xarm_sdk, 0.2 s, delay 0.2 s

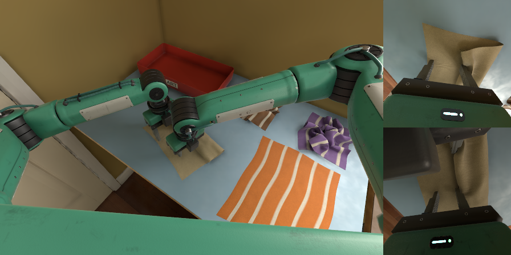R 438 50 15, 11 4 -99, 67 -74 4, 42. L 504 123 15, -7 -8 -99, 67 -74 1, 67. Base. Head 4 54. Camera 127 6 575, 58 4 -81, 7 -100 0
right.set_servo_cartesian([438.3, 49.9, 15.1, 177.8, -6.1, 42.2])
right.set_gripper_position(323)
left.set_servo_cartesian([504.3, 122.8, 14.9, 179.2, 6.0, 41.8])
left.set_gripper_position(520)
base.move(0.0, 0.0, 0.0)
head.move(4.1, 54.0)

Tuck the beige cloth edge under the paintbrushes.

right.set_servo_cartesian([440.4, 46.9, 13.3, 177.9, -6.0, 42.2])
right.set_gripper_position(378)
left.set_servo_cartesian([506.5, 120.6, 13.9, 179.2, 6.1, 41.8])
left.set_gripper_position(549)
base.move(0.2, 0.0, 0.0)
